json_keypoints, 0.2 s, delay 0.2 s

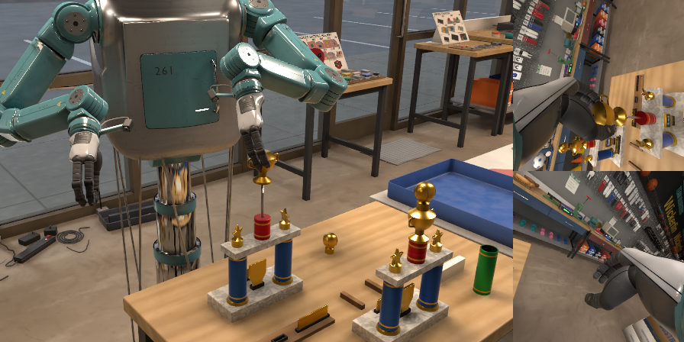R 423 -280 321, 34 -3 -94, 88 -34 33, 34, tips 15 22 124, 21 71 125, 4 72 125. L 447 81 365, 13 31 -94, -91 41 1, 46, tips 15 -16 124, 22 -76 125, 4 -78 125. Base. Camera 1491 -384 781, -85 37 -36, 39 92 1
{"right": {"points": [382.3, -276.3, 434.1, 399.1, -270.7, 312.4, 446.6, -289.0, 330.0], "thumb": [14.5, 22.4, 124.1], "index": [20.9, 70.7, 125.0], "middle": [3.8, 71.7, 125.0]}, "left": {"points": [431.6, 43.2, 478.0, 417.4, 94.4, 365.5, 477.4, 67.5, 364.9], "thumb": [15.5, -15.9, 124.4], "index": [22.0, -75.8, 125.1], "middle": [4.4, -77.5, 125.3]}, "base": [0.0, 0.0, 0.000]}

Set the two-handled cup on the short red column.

{"right": {"points": [382.2, -276.3, 434.1, 399.0, -270.7, 312.4, 446.6, -289.0, 330.1], "thumb": [14.4, 21.9, 124.1], "index": [20.8, 70.8, 125.0], "middle": [3.7, 72.1, 125.1]}, "left": {"points": [431.8, 42.7, 468.5, 424.3, 91.4, 356.2, 470.6, 70.4, 355.5], "thumb": [17.1, -41.9, 118.7], "index": [21.0, -58.6, 121.3], "middle": [4.7, -67.1, 123.1]}, "base": [0.1, 0.0, 0.000]}
